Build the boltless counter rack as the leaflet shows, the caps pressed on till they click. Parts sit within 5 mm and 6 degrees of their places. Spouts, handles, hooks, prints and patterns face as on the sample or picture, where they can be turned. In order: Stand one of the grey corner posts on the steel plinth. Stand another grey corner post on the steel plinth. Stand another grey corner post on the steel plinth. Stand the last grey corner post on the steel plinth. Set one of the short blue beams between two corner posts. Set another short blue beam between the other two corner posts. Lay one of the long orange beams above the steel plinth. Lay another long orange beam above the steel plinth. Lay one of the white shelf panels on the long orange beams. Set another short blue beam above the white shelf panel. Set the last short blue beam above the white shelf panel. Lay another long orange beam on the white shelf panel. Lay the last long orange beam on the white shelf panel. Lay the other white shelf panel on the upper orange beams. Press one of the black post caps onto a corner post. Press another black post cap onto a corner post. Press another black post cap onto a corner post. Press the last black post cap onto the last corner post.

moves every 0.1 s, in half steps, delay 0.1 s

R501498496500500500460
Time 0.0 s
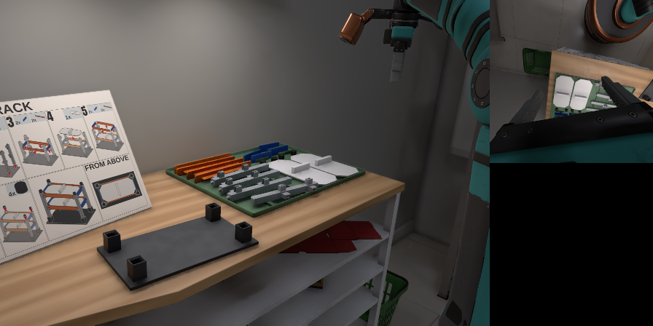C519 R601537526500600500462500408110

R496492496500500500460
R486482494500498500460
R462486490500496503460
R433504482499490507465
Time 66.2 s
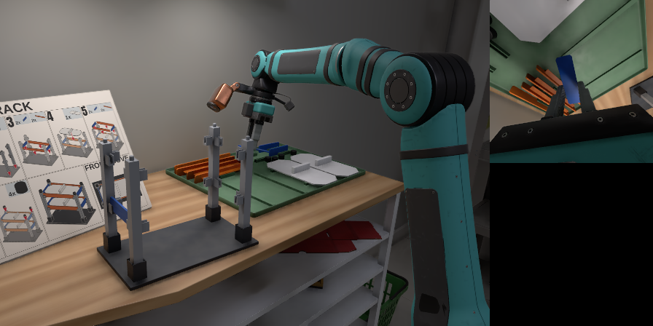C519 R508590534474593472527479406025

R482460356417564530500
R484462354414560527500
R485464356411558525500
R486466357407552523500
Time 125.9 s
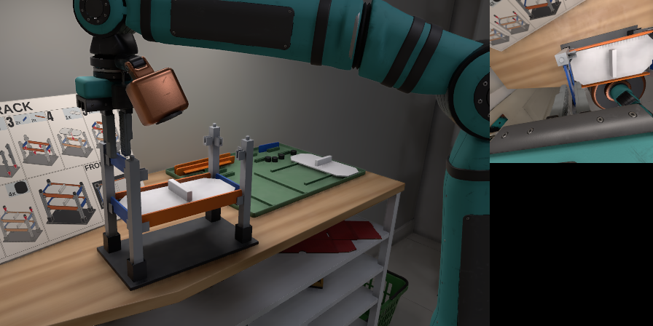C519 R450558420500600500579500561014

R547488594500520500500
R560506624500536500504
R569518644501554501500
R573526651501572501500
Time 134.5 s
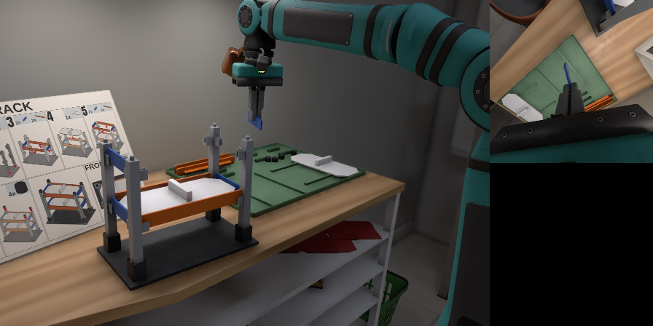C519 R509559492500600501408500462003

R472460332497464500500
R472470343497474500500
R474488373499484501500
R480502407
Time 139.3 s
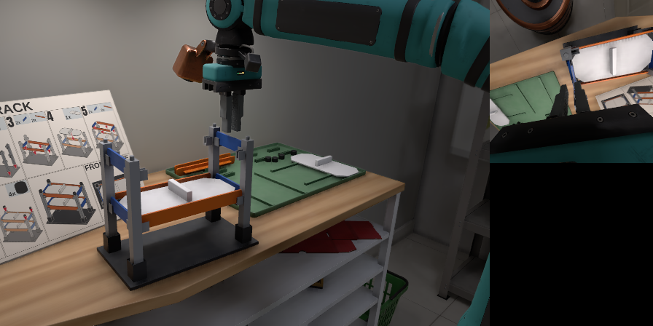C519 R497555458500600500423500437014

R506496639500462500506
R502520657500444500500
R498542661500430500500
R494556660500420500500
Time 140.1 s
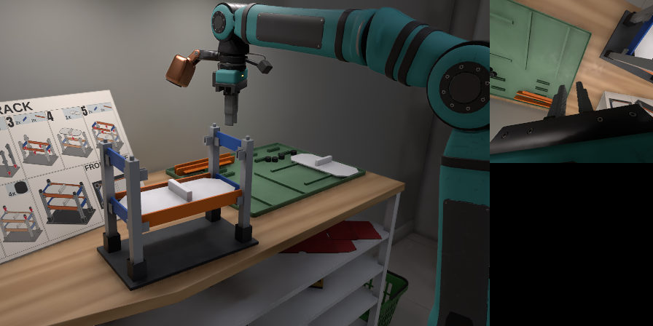C519 R495567507500600499486499401020

R482584646503414500500
R481586644503414500500
R480588643503416500500
R480590643500420500500
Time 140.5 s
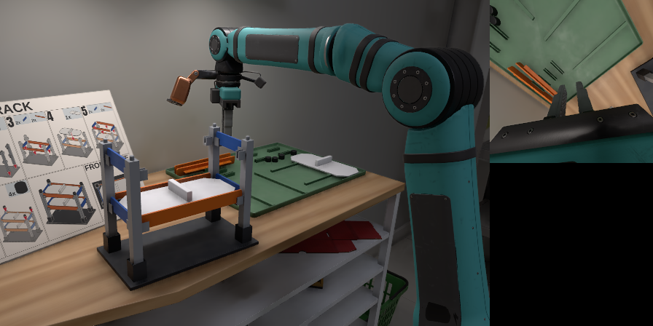C519 R492581531500600500533500406020

R480590637500432500500
R481588627500448500500
R484578605501466501500
R488564578503480500500
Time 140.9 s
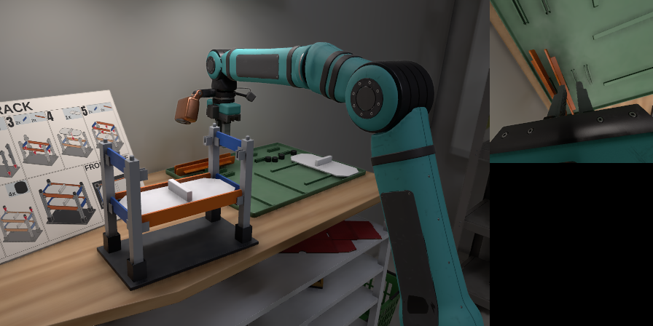C519 R488596552500600499562500422020

R495548548
R497530523
R500516508500500500500
hold
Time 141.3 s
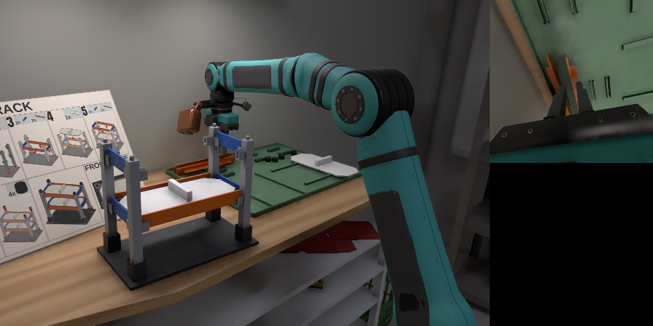C519 R487603558500600500565500424020

hold
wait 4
R501494496
hold
hold
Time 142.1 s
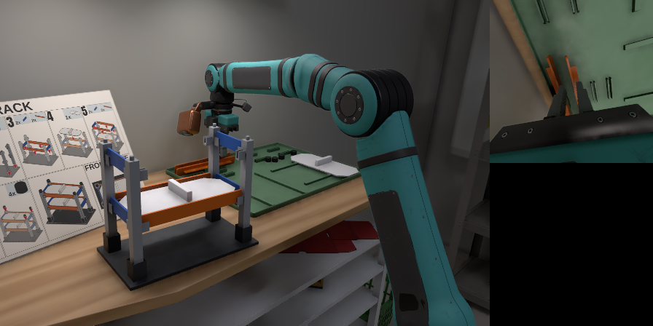C519 R487603558500600500565500424020

hold
hold
R501508496
R501516496
R501524496
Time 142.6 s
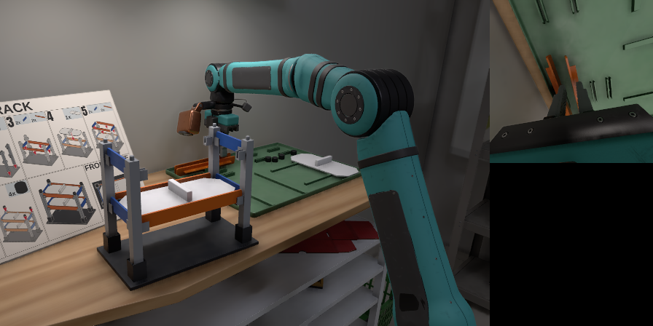C519 R487604558500600500565500424020

R503522497
R503516497
R503510497
hold
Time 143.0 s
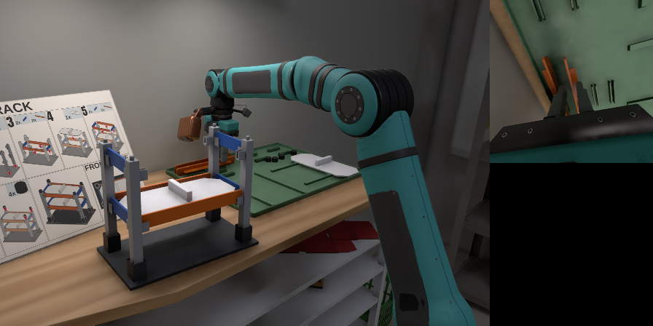C519 R487608558500600500565500424020

R500498497500500500480
hold
hold
hold
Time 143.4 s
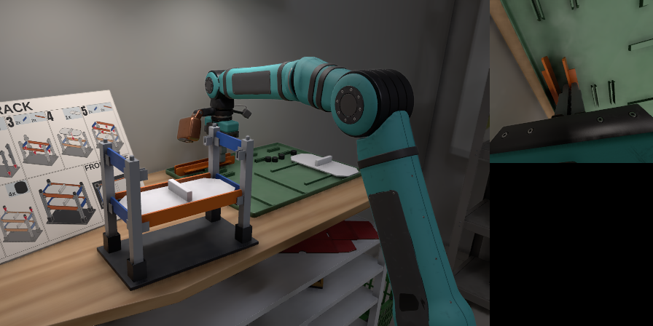C519 R487608558500600500565500424003

R501494499
R501480499
R500460494
R497430477
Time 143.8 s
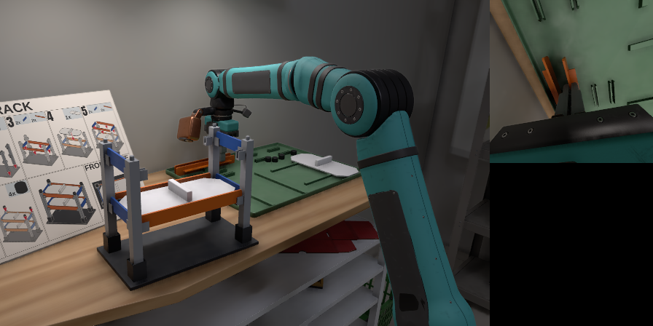C519 R487606558500600500565500424003

R491408455
R484392419
R480390390500502500500
R477392364
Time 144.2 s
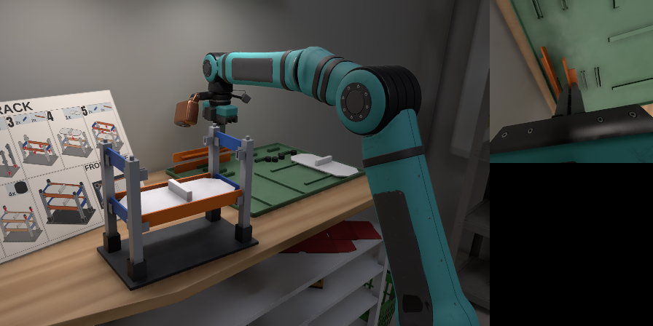C519 R485591548500600500565500424003

R477400353500504500500
R477406347500504500500
R475412343500506500500
R475416340499506501500
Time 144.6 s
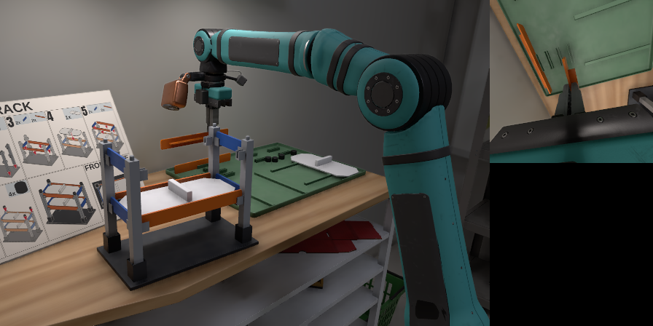C519 R481576524500600500563500423003

R475418340499506501500
R474422339499506501500
R474424339
R472430335499506501500
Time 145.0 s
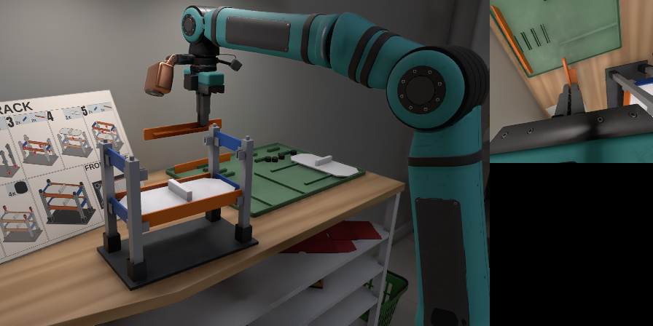C519 R477563499500600500561500421003

R472434335
R474444339499504501500
R474456350
R477480379
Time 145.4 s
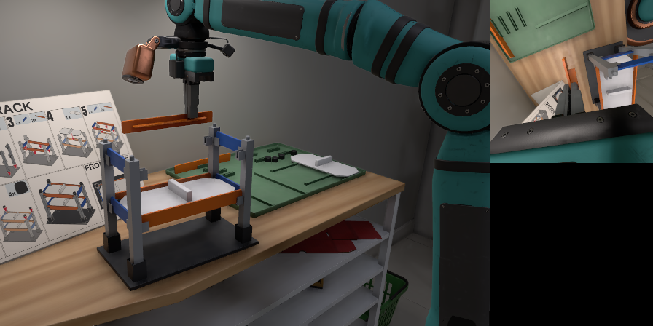C519 R472554473500600500559500419003

R481498411
R488510446
R494510472
hold
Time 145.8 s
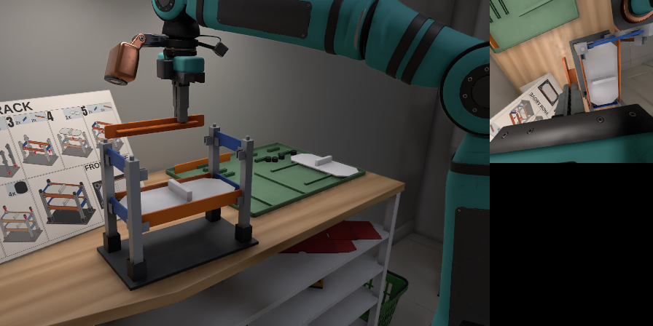C519 R470555462500600500559500419003

R500502494500502500500
hold
hold
hold
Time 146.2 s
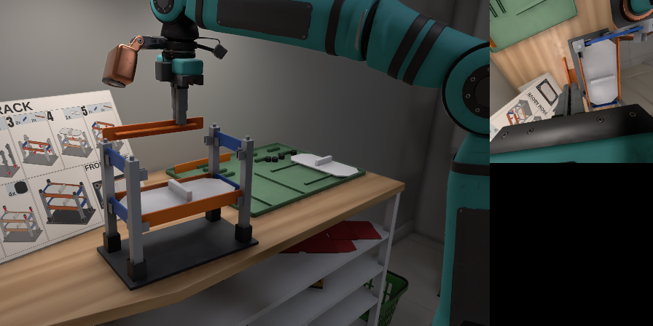C519 R470555461500600500558500419003

hold
hold
R501498501
hold
hold
R503498500
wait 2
R507498490
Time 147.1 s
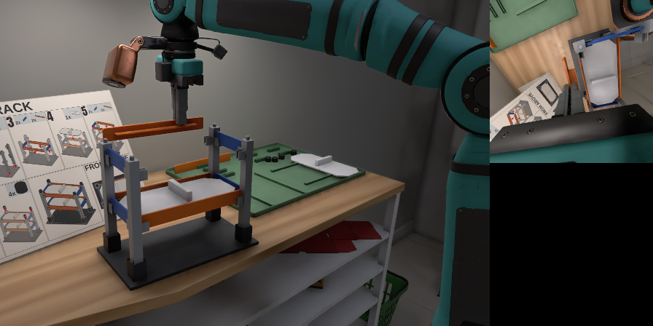C519 R470555462500600500558500419003

R513500479
R518500473
R522500472
R520500480
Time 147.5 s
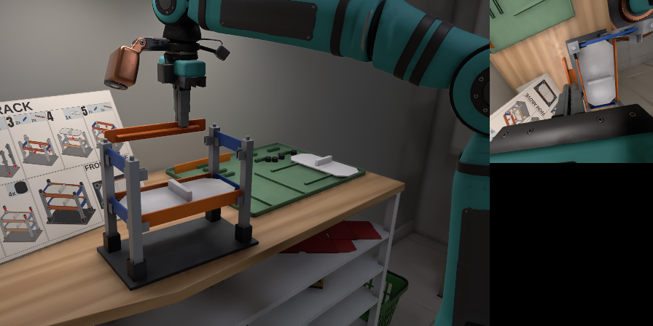C519 R472556459500600500558500419003

R517500486
R513500490500498500500
R511500489500494500500
R508500489
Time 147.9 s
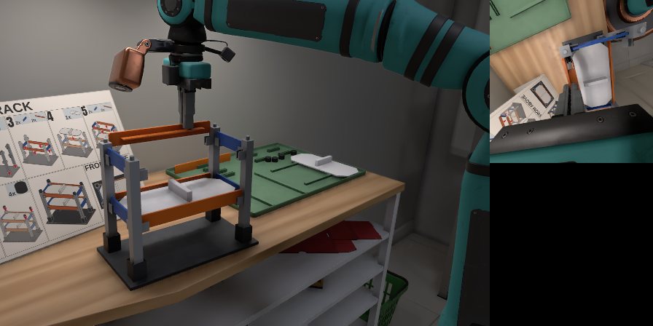C519 R474556457500600500559500419003

R506502489500494500500
R504506493
R501512496
R501516499
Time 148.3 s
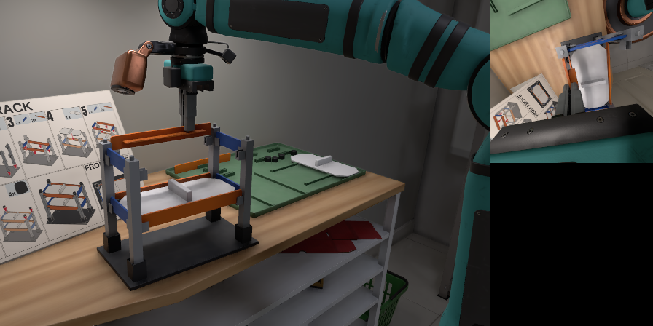C519 R475558455500600500561500421003

R501518499
R501516499
R503514497
hold
